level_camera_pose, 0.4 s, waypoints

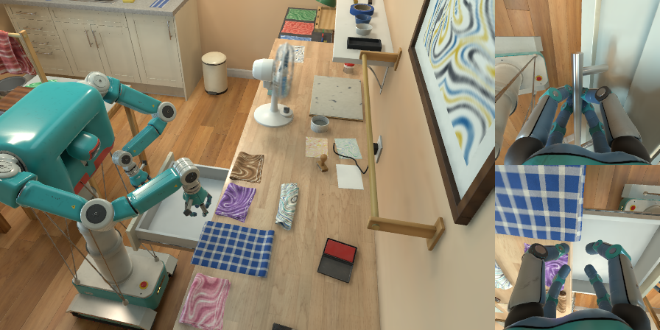R -177 1005 825, 11 99 7, -59 1 80, 36, tips 0 -25 123, 25 0 123, 0 24 123, -25 0 123. L -464 1226 1117, 40 91 -8, 77 -29 56, 0, tips 0 6 121, 5 0 121, 0 -5 122, -4 0 121. Base. Camera 2011, 0 69 73, 100 1 0
R456751456511599507441501580036t500500500i500500500m500500500r500500500 L384806529540591492577471556000t500500500i500500500m500500500r500500500 B500500500

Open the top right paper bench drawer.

Rt500501500m500499500 L380807530537593493579473556000t500478483i470500473m500532470r529500474
